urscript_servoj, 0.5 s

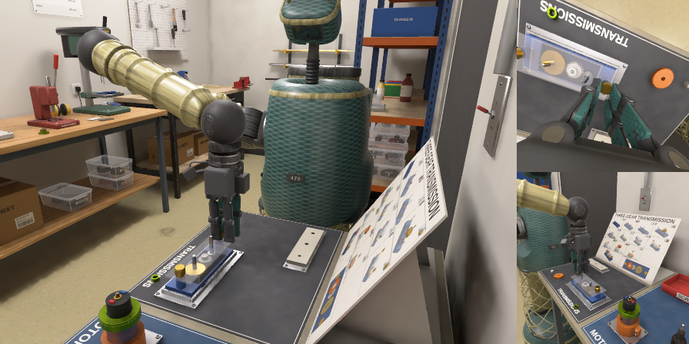R joints 126 33 64 117 114 73 162, 611 -38 69, 1 0 -100, -100 -5 -1, 17. Torso joints 485. Camera 1208 270 429, -88 -35 -32, -37 93 1
servoj([2.1913, 0.5712, 1.1229, 2.0475, 1.9932, 1.2789, 2.8215])
rq_move(216)
set_torso([0.485])

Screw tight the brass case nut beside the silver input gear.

servoj([2.1921, 0.5683, 1.1183, 2.0468, 1.9936, 1.2742, 2.8377])
rq_move(182)
